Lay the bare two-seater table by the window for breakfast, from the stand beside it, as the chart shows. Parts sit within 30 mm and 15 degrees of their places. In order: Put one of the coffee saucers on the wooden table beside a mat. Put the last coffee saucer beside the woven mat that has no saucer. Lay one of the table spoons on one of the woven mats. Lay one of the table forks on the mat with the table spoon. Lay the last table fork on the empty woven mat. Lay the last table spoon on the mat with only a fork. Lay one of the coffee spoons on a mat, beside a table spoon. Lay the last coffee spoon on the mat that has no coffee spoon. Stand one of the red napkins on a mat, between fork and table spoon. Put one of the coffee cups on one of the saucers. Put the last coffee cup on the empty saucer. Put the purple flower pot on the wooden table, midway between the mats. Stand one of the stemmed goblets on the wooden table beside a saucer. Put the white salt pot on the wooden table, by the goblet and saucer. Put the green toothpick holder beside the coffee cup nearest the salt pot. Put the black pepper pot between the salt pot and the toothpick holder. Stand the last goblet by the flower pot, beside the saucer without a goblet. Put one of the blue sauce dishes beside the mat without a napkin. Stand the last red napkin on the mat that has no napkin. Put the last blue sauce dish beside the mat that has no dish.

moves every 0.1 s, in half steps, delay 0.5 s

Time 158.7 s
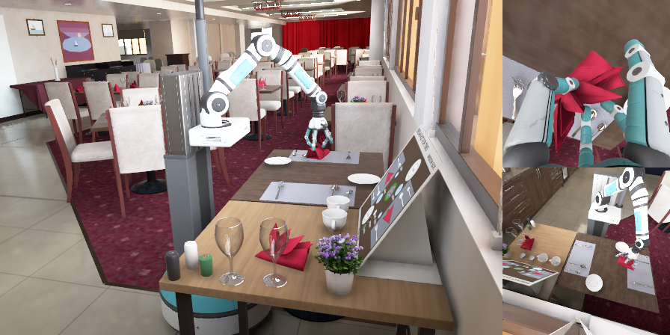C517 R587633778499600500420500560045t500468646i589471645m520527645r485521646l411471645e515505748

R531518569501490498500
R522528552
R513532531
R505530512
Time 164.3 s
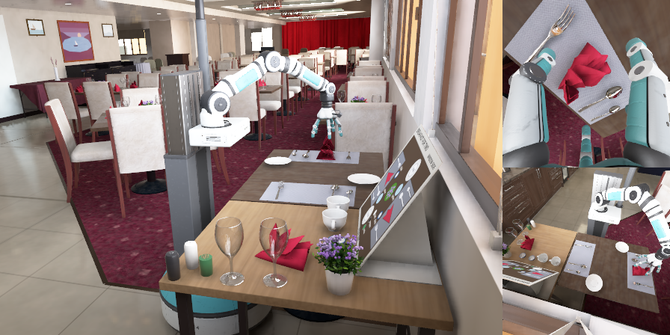C517 R602626809500600500405500530156t500415648i589471645m551569648r449569648l411471645e522521762

R488500407500508500500t500509499i491503499m494492499r506492499l510503499
R487502396500514500500t500506499i490503499m494492499r506492499l510503499
R485502392500516500500t500505500i490503500m494492500r506492500l510503500
R486502391500516500500t500504500i490503500m494492500r506492500l510503500
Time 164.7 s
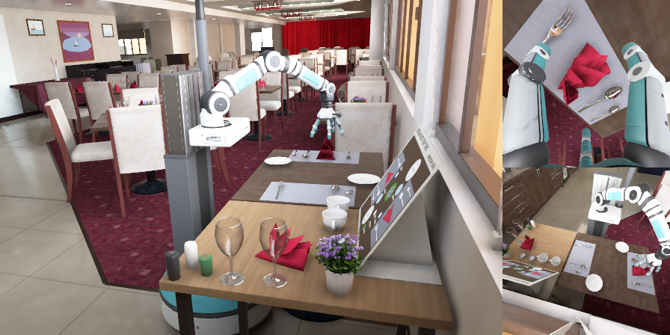C517 R602626806499600500405500530158t500413647i585472647m552572647r447572647l415473647e521519760

R486502391500518500500t500505500i489504500m494491500r507491500l510503500
R486502391498518499500t500506500i495502500m497496500r503496500l505502500
R485500392497518500500t500507500i495502500m497496500r503496500l505502500
R485500392499518502500t500501500l502501500
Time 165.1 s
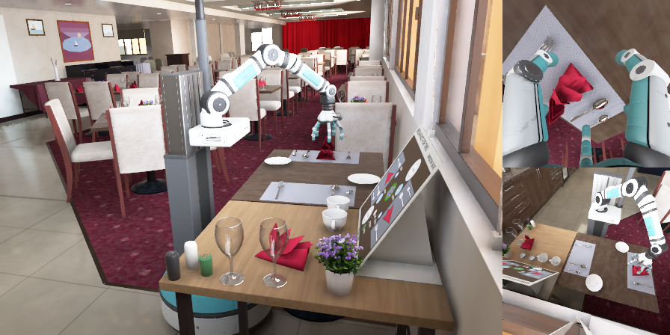C517 R600627789500600500407499536138t500424646i574476646m546563647r454563647l426476647e520512752

R486502391500516500500t500502501i488504500m493490500r507490500l511504500
R486502391500516500500t500498500i499500500m499499500r500499500l501500500
R486502391498518499500t500502500r500500499
R486502391498518499500t500504500m502503500r498503500
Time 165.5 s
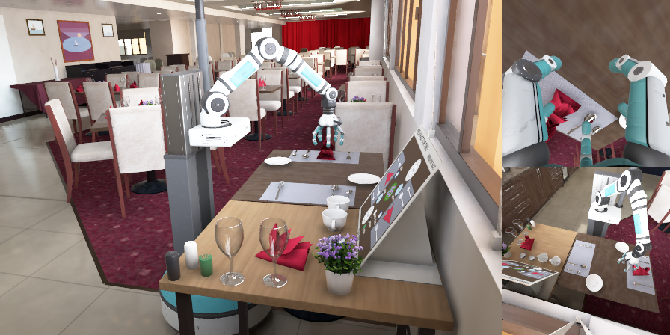C517 R597628763500600500413500549119t500431647i562480646m539554647r461554647l437479646e518504739

R485502392500518500500t500504500
R485502392499518502500
R486502391497516500500
R486502391498516499500
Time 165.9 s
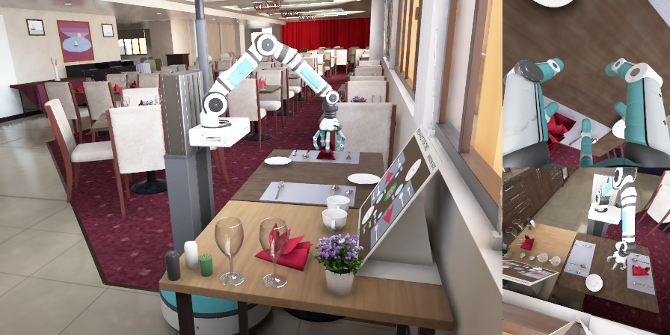C517 R594629739500600501420499560109t500433647i556482647m535549647r464549647l443481647e516500728

R485502392500518500500
R485502392500518500500
R488504392497518500500
R486504391497518500500
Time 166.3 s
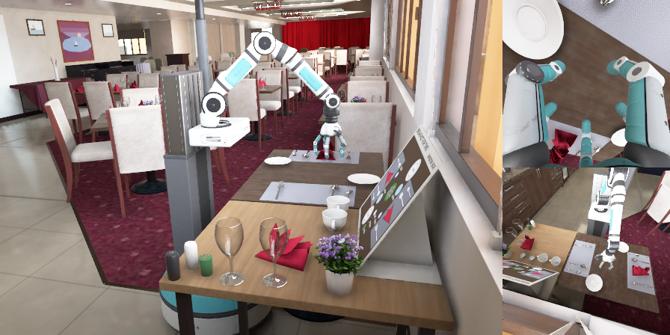C517 R592630718500600501428499569110t500437647i560480646m537551647r463551647l440480646e515499720

R486502391500518500500
R485502392500518500500
R485502392498516499500
R488502392498516499500
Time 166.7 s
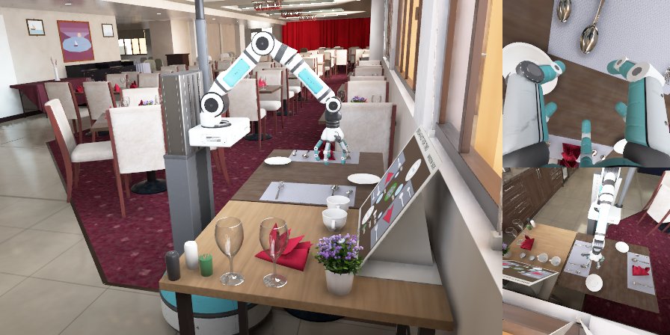C517 R589631692500600501439499579110t500437647i560480646m537551647r463551647l440480646e514500707

R488502392500518500500
R485504392499518502500
R485504392497518500500
R488502392498518499500
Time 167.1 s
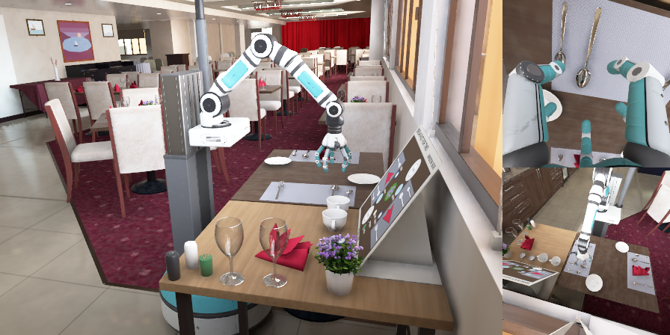C517 R586632671500600501449499586110t500437647i560480646m537551647r463551647l440480646e514503699

R486502393498516499500
R485502398498512499500
R486502406498508499500
R490502424
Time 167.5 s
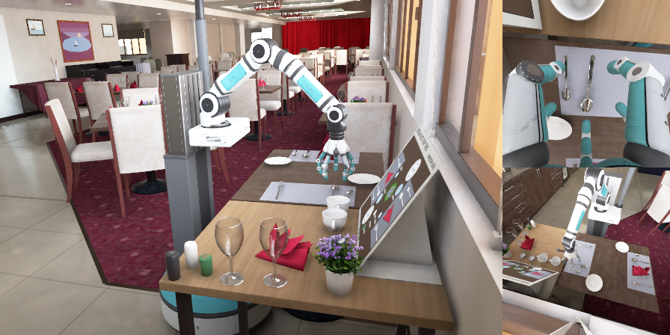C517 R584633648500600501460499592110t500437647i560480646m537551647r463551647l440480646e514508688

R493500445499502502500
R497498472
R498498493
R499498502498500499500
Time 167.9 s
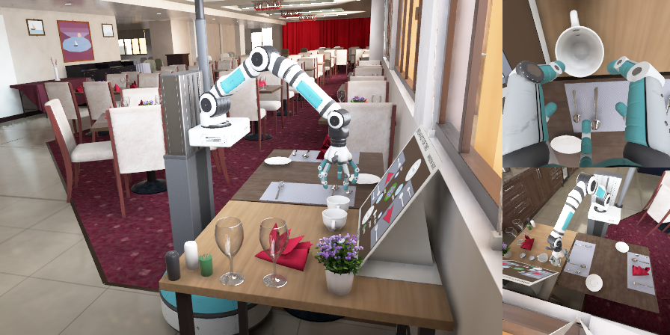C517 R581633622500600501472500596110t500437647i560480646m537551647r463551647l440480646e513517674

R499498502
hold
hold
hold
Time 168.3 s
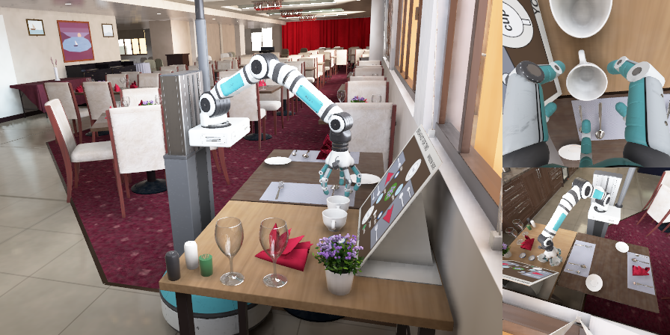C517 R580634612500600500474499596110t500437647i560480646m537551647r463551647l440480646e513522671

hold
hold
R499498504
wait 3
R497512500500494500500
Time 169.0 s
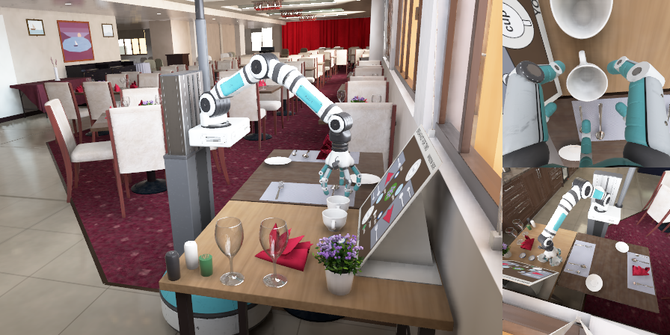C517 R580634612500600500474500596110t500437647i560480646m537551647r463551647l440480646e513521671

R496530502500488500500
R496546502500482500500
R496552502500478500500
R496550502500482500500
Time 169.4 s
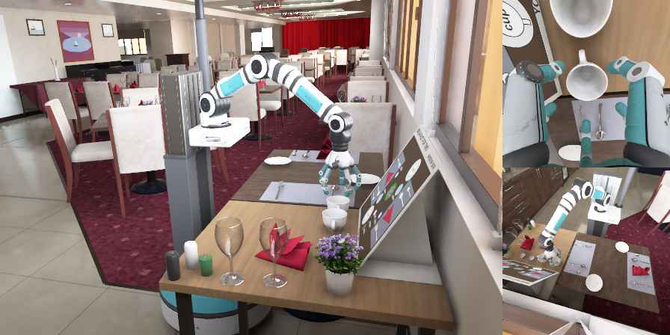C517 R580634612500600500474500596110t500437647i560480646m537551647r463551647l440480646e513521671

R497542500
R497532500501496498500
R499522502
R499510502498500499500
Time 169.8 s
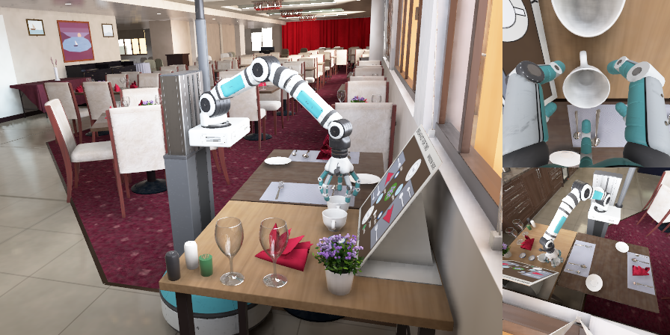C517 R579643612500600500462500592110t500437647i560480646m537551647r463551647l440480646e515526669

hold
hold
hold
hold
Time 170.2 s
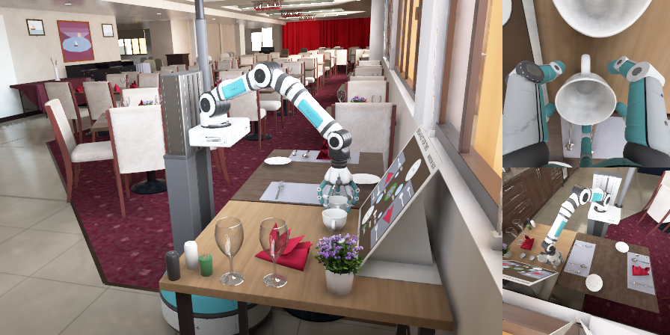C517 R579651612500600501457499590110t500437647i560480646m537551647r463551647l440480646e516530668

Rt500503500i496501500m498497500r502497500l503501500
Rt500505500i495502500m497496500r503496500l505502500
Ri495502500
Rt500504500i495502500m497496500r503496500l505502500
Rt500504500i495502500m497496500r503496500l505502500
Rt500504500i495502500m497496500r503496500l505502500
Rt500505500i495501500m497496500r503496500l505501500
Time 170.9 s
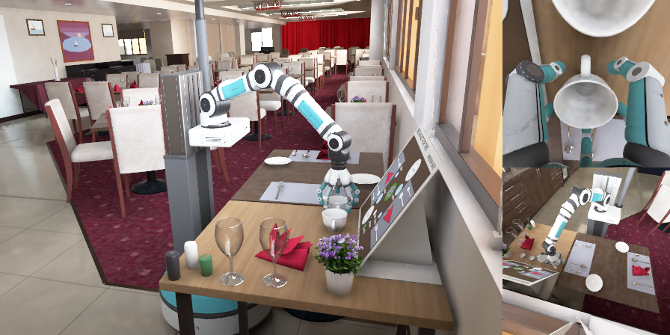C517 R579651612500600500458500591108t500438647i558481646m536550647r464550647l441481646e516531668

Rt500505500i495501500m497496500r503496500l505501500
Rt500505500i495501500m497496500r503496500l505501500
Rt500505500i495502500m497496500r503496500l505502500
Rt500505500i495502500m497496500r503496500l505502500
